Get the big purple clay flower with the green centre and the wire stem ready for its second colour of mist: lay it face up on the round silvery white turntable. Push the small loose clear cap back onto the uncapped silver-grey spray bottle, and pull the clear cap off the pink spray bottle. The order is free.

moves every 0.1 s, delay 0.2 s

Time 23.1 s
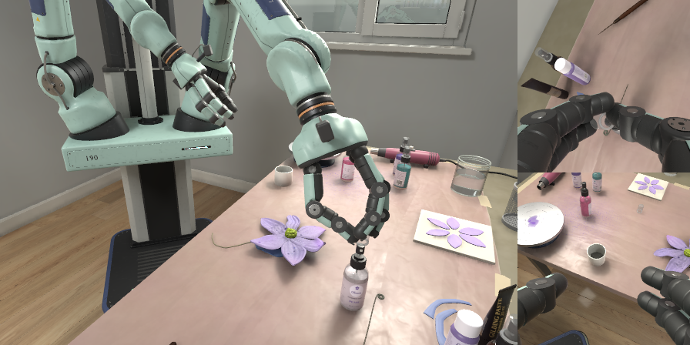C525 R479557469569572491488500401080t500448676i515550678m485550678e369445488 L537573354532578446407537499000t500514675i515502673m485482678e481481464

hold
L500501501
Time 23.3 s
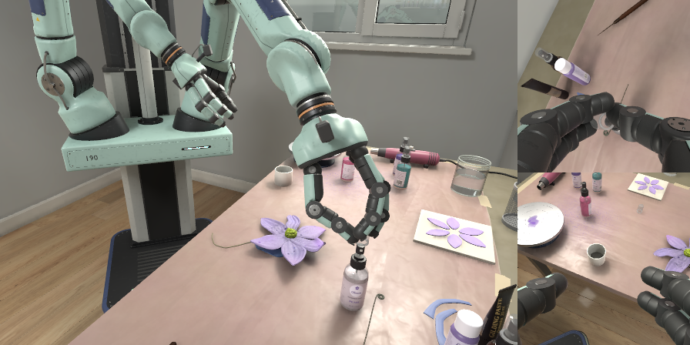C525 R479557469569572491488500401080t500448676i515550678m485550678e369445488 L537573354532578446407537499000t500514675i515502673m485482678e481481464

L500504501
L500507500
L500510500
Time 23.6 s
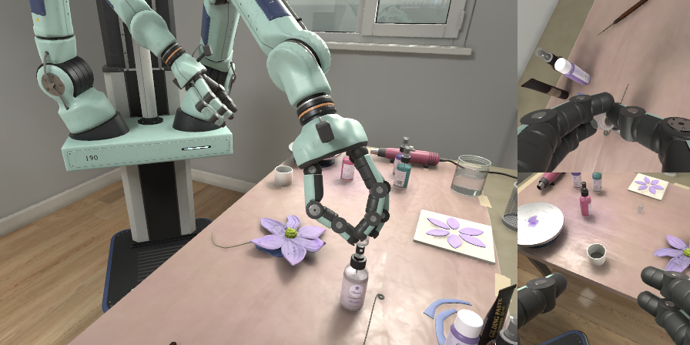C525 R479557469569572491488500401080t500448676i515550678m485550678e369445488 L537573354532578446407537499000t500514675i515502673m485482678e482481464

L500510500
L500509500
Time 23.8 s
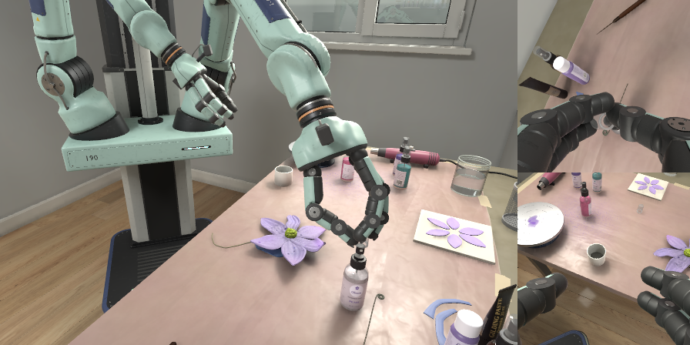C525 R479557469569572491488500401080t500448676i515550678m485550678e369445488 L537574354532578446407537499000t500514675i515502673m485482678e482481464

L500508500
L500508500
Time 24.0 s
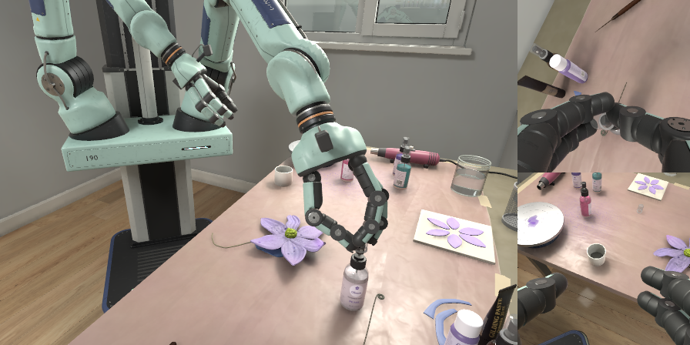C525 R479557469569572491488500401080t500448676i515550678m485550678e369445488 L537577354532578446407537499000t500514675i515502673m485482678e482482463

L500507500
L500507500
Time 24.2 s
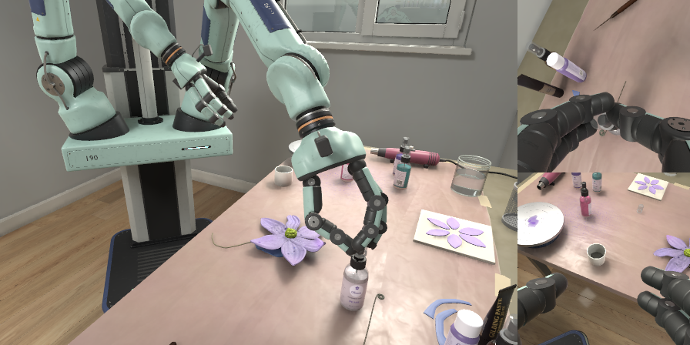C525 R479557469569572491488500401080t500448676i515550678m485550678e369445488 L538579354532578446407537499000t500514675i515502673m485482678e482483462

L500509500
L500508500
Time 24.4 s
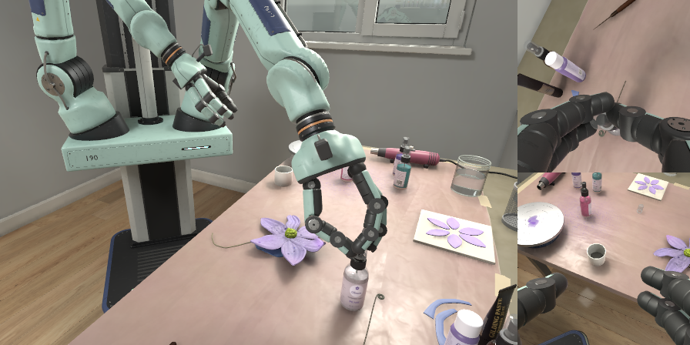C525 R479557469569572491488500401080t500448676i515550678m485550678e369445488 L538579354532578446407537499000t500514675i515502673m485482678e482484462

L499510501
L500510500t500485494m500525489
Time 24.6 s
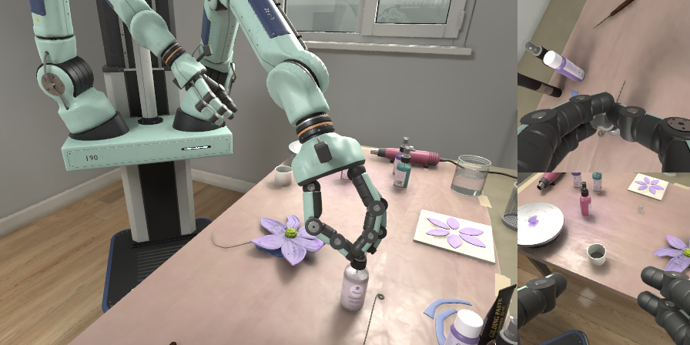C525 R479557469569572491488500401080t500448676i515550678m485550678e369445488 L538580354532578446407537499000t500514675i515502673m485482678e482484462

L500509500
L500506501
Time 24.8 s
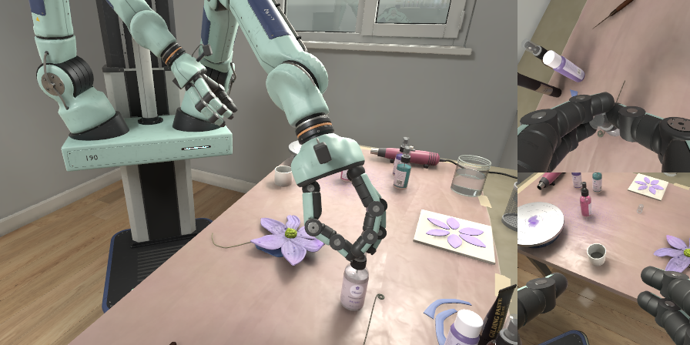C525 R479557469569572491488500401080t500448676i515550678m485550678e369445488 L537580354532577445407537499000t500513675i515502673m485481678e482484462

L500504501
hold
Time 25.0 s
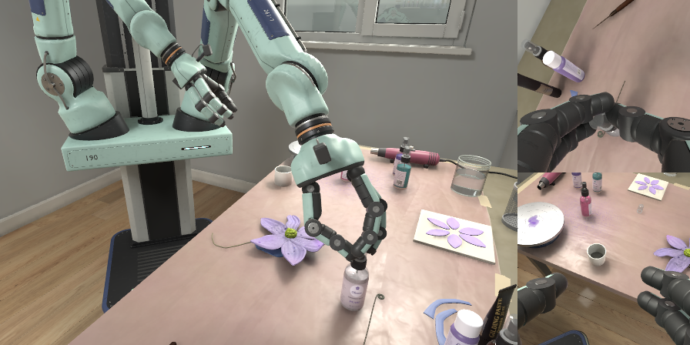C525 R479557469569572491488500401080t500448676i515550678m485550678e369445488 L537580354532577445407538499000t500513675i515502673m485481678e482484462

L500504500
hold
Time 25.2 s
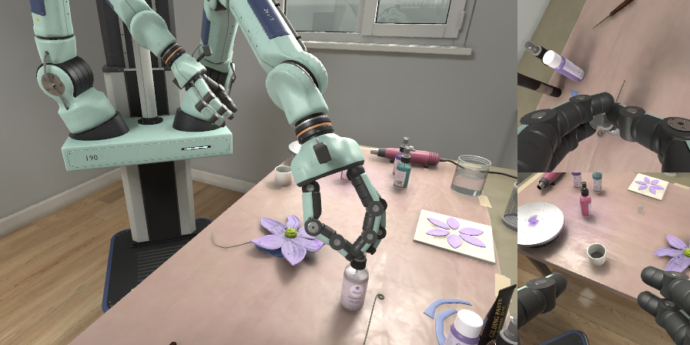C525 R479557469569572491488500401080t500448676i515550678m485550678e369445488 L537580354532578446407537499000t500514675i515502673m485481678e482484462

hold
Lt500490497i500501500m500513495
Lt500507504i500479508m500500502
Lt500537511i500450513m500475507
Lt500563506i500423507m500441503
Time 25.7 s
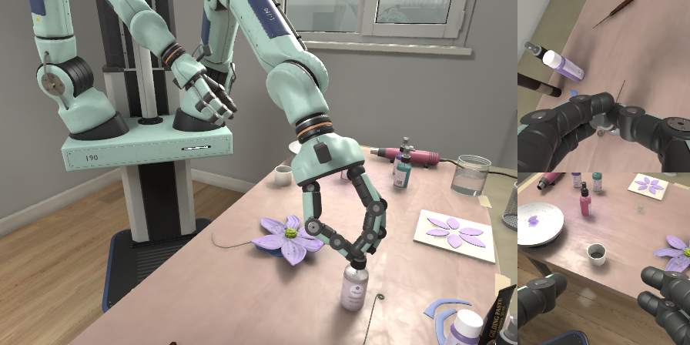C525 R479557469569572491488500401080t500448676i515550678m485550678e369445488 L537580354532578446407537499000t500514675i515501674m485481678e482484462

Lt500562498i500427497m500436498
Lt500538494m500455494
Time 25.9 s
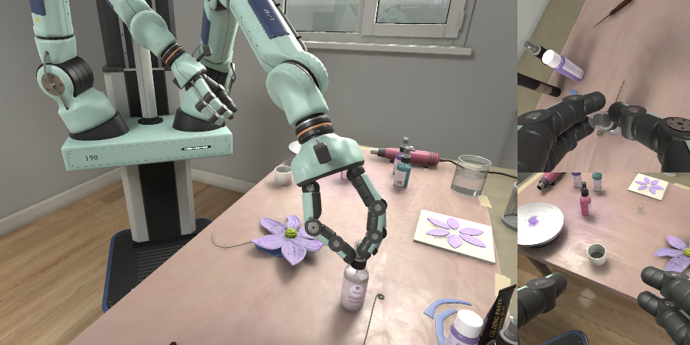C525 R479557469569572491488500401080t500448676i515550678m485550678e369445488 L537581354532578446407537499022t500524681i515483681m485476681e482484462

Lt500521494m500478494
Lt500511496
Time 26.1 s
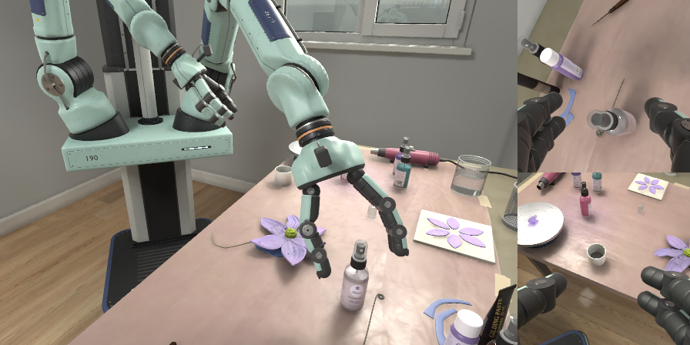C525 R479557469569572491488500401080t500448676i515550678m485550678e369445488 L537582354532578446407537499131t500576682i515422683m485423682e482484462

Lt500507497
L500495500t500500498i500502499m500503499
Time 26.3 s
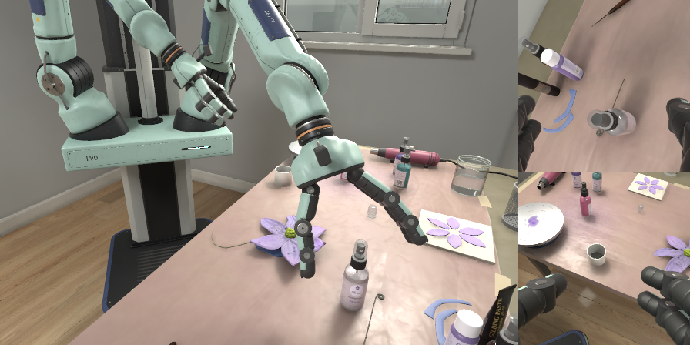C525 R479557469569572491488500401080t500448676i515550678m485550678e369445488 L537581354532578446407537499153t500587679i515411679m485412679e482484462

L500486500t500495500i500506500m500507500
L499481503501499501500t500491500i500509500m500510500
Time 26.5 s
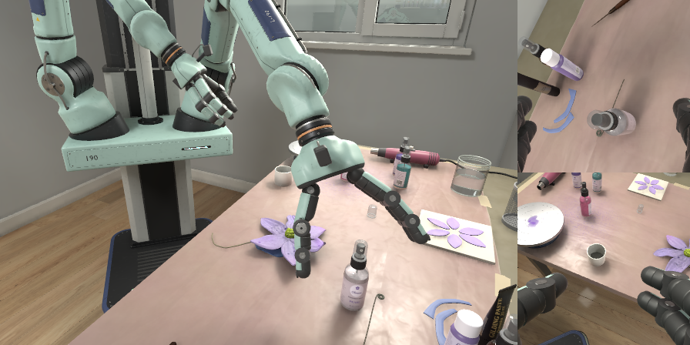C525 R479557469569572491488500401080t500448676i515550678m485550678e369445488 L537581354532578446407537499153t500591677i515410678m485410678e482484462

L496483508503497503500t500490500i500510500m500510500
L494491515505495505500t500491500i500510500m500510500
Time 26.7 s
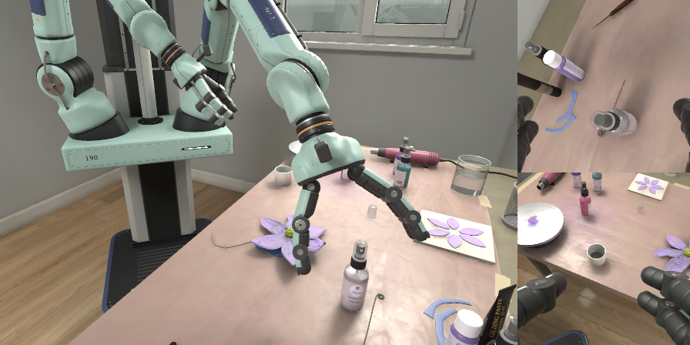C525 R479557469569572491488500401080t500448676i515550678m485550678e369445488 L538579354532578446407537499152t500588677i515414678m485414678e482483463

L490502522508493507500t500493499i500510499m500510499
L487510528510492508500t500494500i500510500m500510500
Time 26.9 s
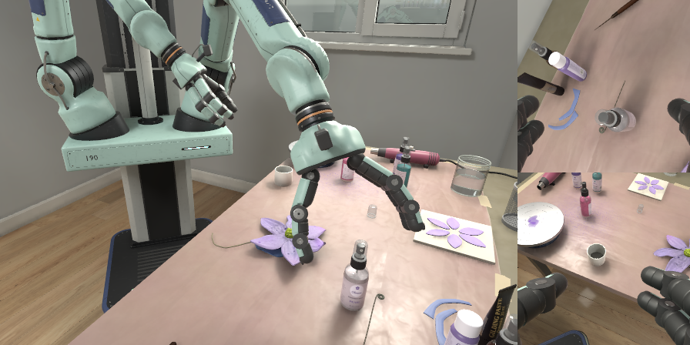C525 R479557469569572491488500401080t500448676i515550678m485550678e369445488 L537575355531579448406535498139t500581677i515420679m485421678e481481464

R500500500 L487512530510491509500t500494500i500510500m500511500e498495504
L486513532511490510500t500493500i500511500m500511500
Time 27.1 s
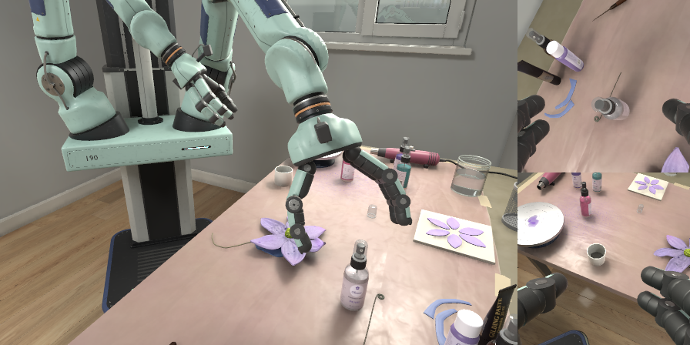C525 R479557469569572491488500401080t500448676i515550678m485550678e369445488 L534576361529585455405529494124t500575677i515429678m485429678e479479465

L487513532511490511500t500492500i500511500m500511500
L486514531511490511500t500492500i500511500m500511500
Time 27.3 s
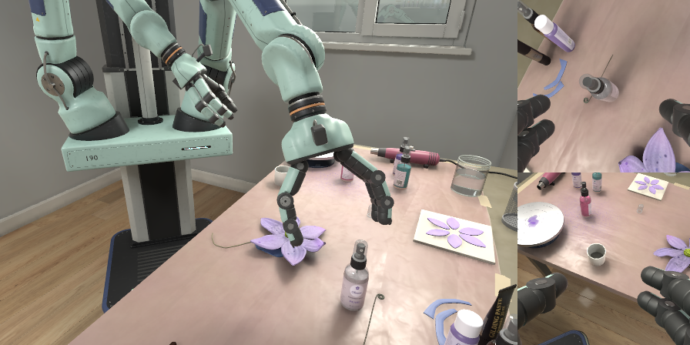C525 R479557469569572491488500401080t500448676i515550678m485550678e369445488 L531578368526589463403523489115t500572677i515434678m485435678e479478466

L486514532512490510500t500492500i500511500m500511500
L486514532512491510500t500492500i500511499m500512498
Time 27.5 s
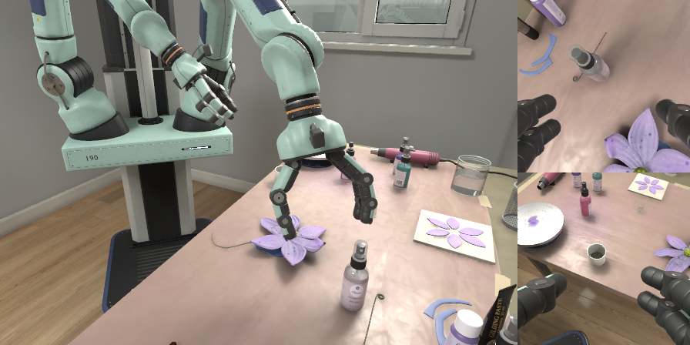C525 R479557469569572491488500401080t500448676i515550678m485550678e369445488 L529581373522593470403518485106t500568677i515440678m485440678e479477467

L486514531511491510500t500491500i500511494m500512492
L488513529510491510500t500491499i500511488m500512487
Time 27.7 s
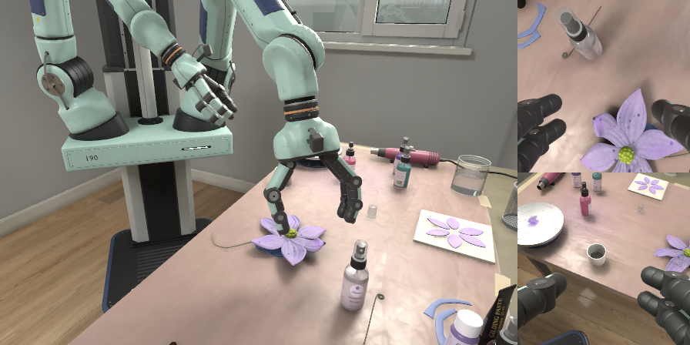C525 R479557469569572491488500401080t500448676i515550678m485550678e369445488 L525584382516597481403511478091t500562677i515448678m485449678e479477467

L490512526510492509500t500491500i500511485m500510485
L491509521508494507500t500491497i500510488m500509490
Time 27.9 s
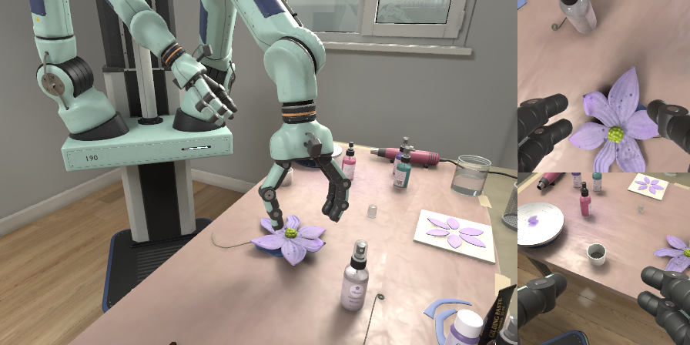C525 R479557469569572491488500401080t500448676i515550678m485550678e369445488 L522586387511598487404507474081t500558677i515454677m485455675e479477467

L493507516506495505500t500490492i500510493m500503495
L496505510504497504500t500489487i500504497m500503498
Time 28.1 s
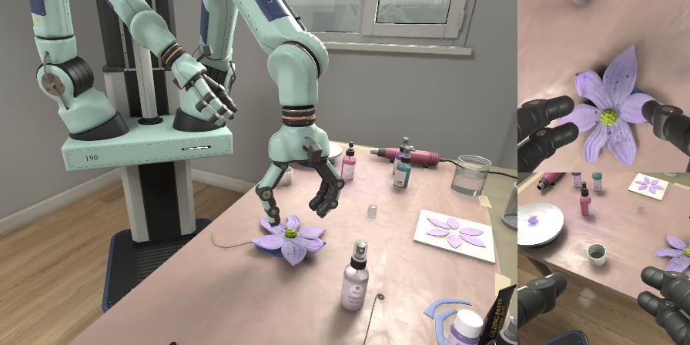C525 R479557469569572491488500401080t500448676i515550678m485550678e369445488 L520589393505600494405503468068t500552677i515462667m485463665e480477467

L499503505t500490485i500503499m500504499
L500501501t500490490i500502500
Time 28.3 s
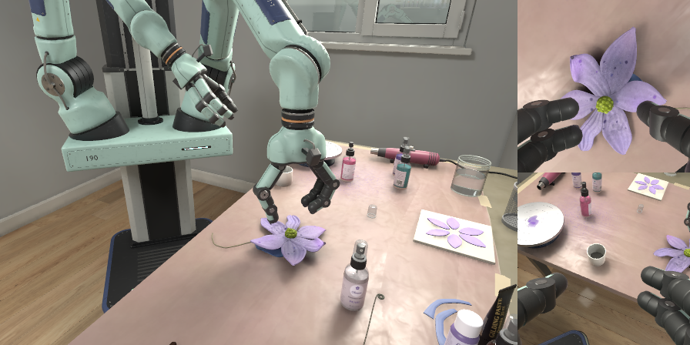C525 R479557469569572491488500401080t500448676i515550678m485550678e369445488 L518590397502600498406501465056t500546674i515468661m485467661e481478467

Lt500493497i500501500m500501500
Lt500500504i500504499m500503499
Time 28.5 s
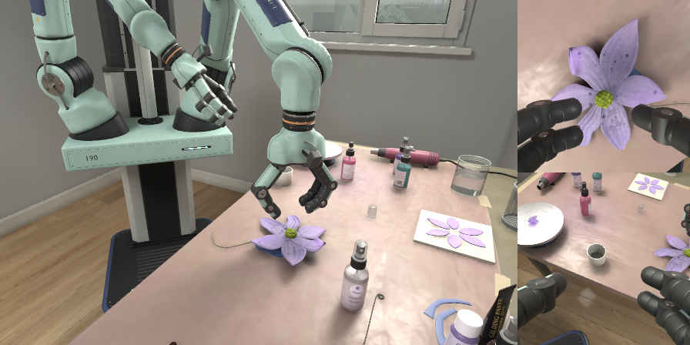C525 R479557469569572491488500401080t500448676i515550678m485550678e369445488 L518591398500600500407500464047t500538664i515470660m485469660e481478467

Lt500505502i500501500m500501500
Lt500501497
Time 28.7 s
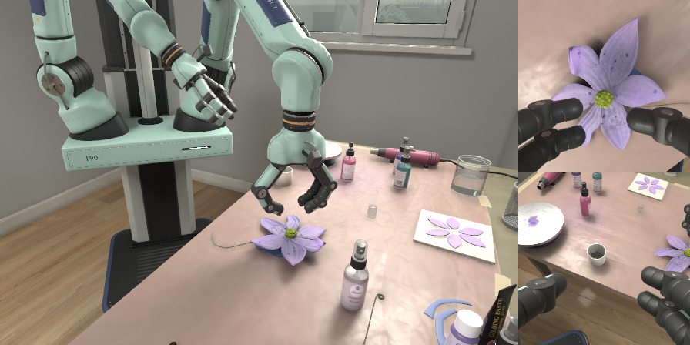C525 R479557469569572491488500401080t500448676i515550678m485550678e369445488 L518591398500600500407500464040t500532660i515471660m485470660e481478466

Lt500497496
Li500499500
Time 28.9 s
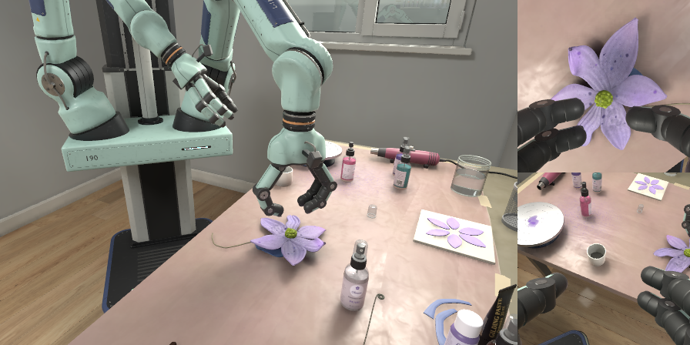C525 R479557469569572491488500401080t500448676i515550678m485550678e369445488 L518591398500600500407500464041t500535662i515473660m485472660e481478466

hold
L499504500t500497500
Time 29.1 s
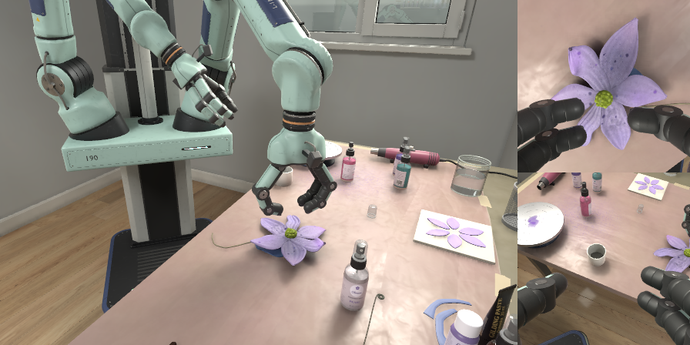C525 R479557469569572491488500401080t500448676i515550678m485550678e369445488 L518591398500600500407500464039t500533659i515472660m485471660e482478466

L499512500
L500519501
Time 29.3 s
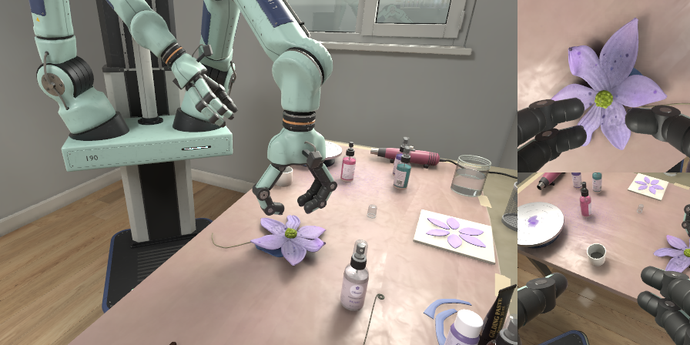C525 R479557469569572491488500401080t500448676i515550678m485550678e369445488 L518591398500600500407500464039t500532659i515472660m485471660e482478466

L500521501
L500520500
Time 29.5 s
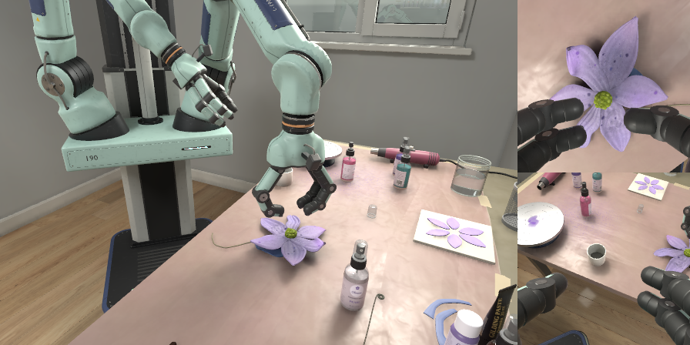C525 R479557469569572491488500401080t500448676i515550678m485550678e369445488 L517593398500600500407500464037t500531659i515472660m485471660e482479466

L499518500
L500516500
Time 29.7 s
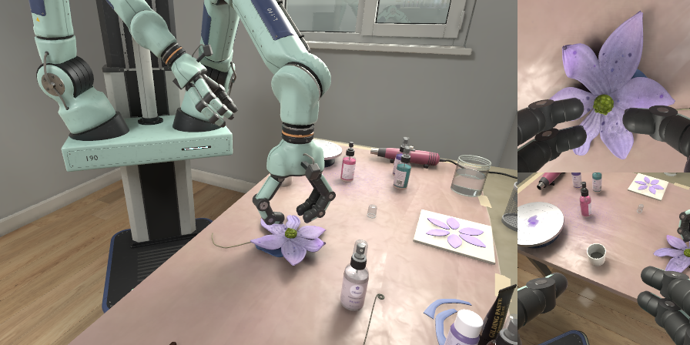C525 R479557469569572491488500401080t500448676i515550678m485550678e369445488 L518598398500600500407500464036t500530659i515472660m485471660e482481464

L500513501
L500509501
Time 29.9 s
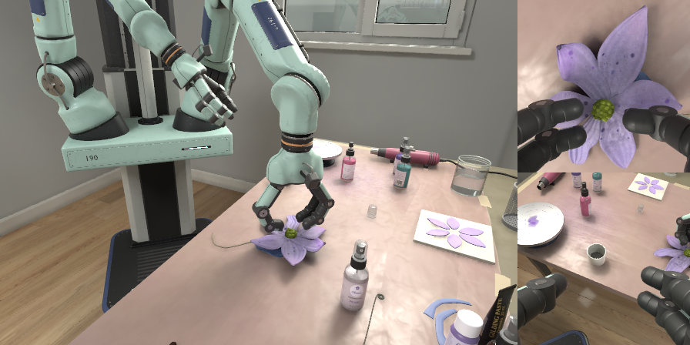C525 R479557469569572491488500401080t500448676i515550678m485550678e369445488 L517602398500600500407500464036t500530659i515472660m485471660e482483463

L500504500
hold
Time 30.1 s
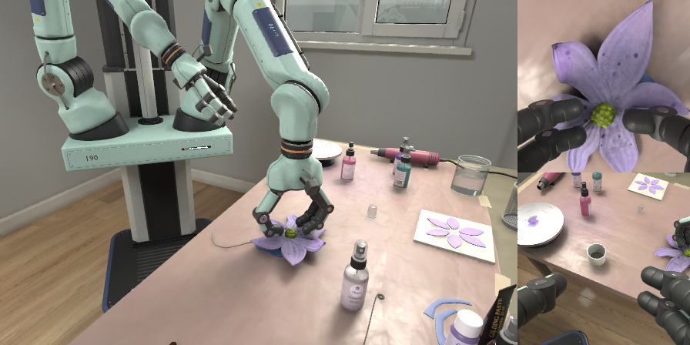C525 R479557469569572491488500401080t500448676i515550678m485550678e369445488 L518605398500600500407500464036t500530659i515472660m485471660e483484462

hold
Lt500497500i500503500m500503500
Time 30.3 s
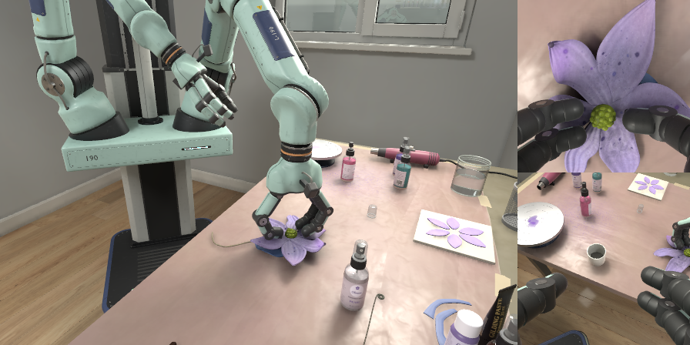C525 R479557469569572491488500401080t500448676i515550678m485550678e369445488 L517606398500600500407500464036t500530659i515472660m485471660e483485462

Lt500496500i500505500m500505500
Lt500496500
Lt500497500i500504500m500505500
Lt500497500i500504500m500505500
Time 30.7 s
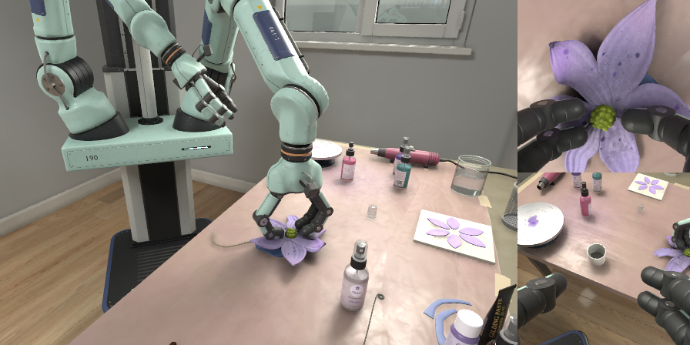C525 R479557469569572491488500401080t500448676i515550678m485550678e369445488 L518606398500600500407500464030t500527659i515475660m485475660e483485462

Lt500497500i500504501
Lt500497500i500504501m500505501
